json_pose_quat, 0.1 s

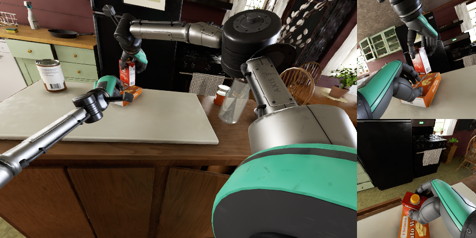R 738 -400 148, 56 11 -82, 19 -98 0, 33, tips 15 22 124, 21 70 125, 4 70 125, -12 68 122, -28 67 109. L 676 -330 69, 40 -64 -66, -67 28 -69, 13, tips 15 -33 124, 21 -61 125, 4 -61 125, -12 -62 122, -27 -64 109. Camera 158 -67 353, 50 -65 -57, -71 -68 16
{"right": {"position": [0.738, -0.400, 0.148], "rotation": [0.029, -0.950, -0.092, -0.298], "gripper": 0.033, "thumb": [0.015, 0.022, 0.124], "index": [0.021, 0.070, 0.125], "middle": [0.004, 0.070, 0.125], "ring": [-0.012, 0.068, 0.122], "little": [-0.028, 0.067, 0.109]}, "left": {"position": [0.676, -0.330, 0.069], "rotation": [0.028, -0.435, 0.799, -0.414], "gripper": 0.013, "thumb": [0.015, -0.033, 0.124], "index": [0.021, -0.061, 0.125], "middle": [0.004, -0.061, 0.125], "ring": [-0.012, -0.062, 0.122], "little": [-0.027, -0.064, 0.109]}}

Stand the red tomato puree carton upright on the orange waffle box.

{"right": {"position": [0.742, -0.401, 0.147], "rotation": [0.028, -0.949, -0.092, -0.301], "gripper": 0.018, "thumb": [0.016, 0.037, 0.120], "index": [0.021, 0.060, 0.123], "middle": [0.004, 0.066, 0.124], "ring": [-0.012, 0.065, 0.121]}, "left": {"position": [0.676, -0.330, 0.064], "rotation": [0.028, -0.436, 0.799, -0.412], "gripper": 0.031, "thumb": [0.012, -0.016, 0.126], "ring": [-0.013, -0.062, 0.122]}}
